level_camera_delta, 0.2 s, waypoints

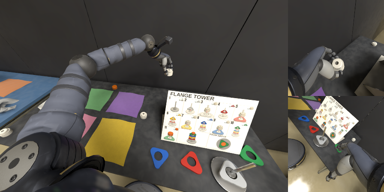R 565 364 -72, -17 98 -6, -24 1 97, 96, tips 16 -12 123, 24 105 124, 7 106 125, -10 41 66, -22 39 59. L 157 291 560, 37 90 -24, -55 0 -83, 42, tips 15 -16 124, 24 -73 125, 7 -74 125, -10 -43 55, -22 -41 51. Base. Head 30 42. Camera 586, 0 67 74, 100 0 0

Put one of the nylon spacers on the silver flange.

R500499500t500500500i500500500m500500499r500500500l500500500 L507477468500503501485t501481497i499509498m500509497r500500500l501501501 B500500500
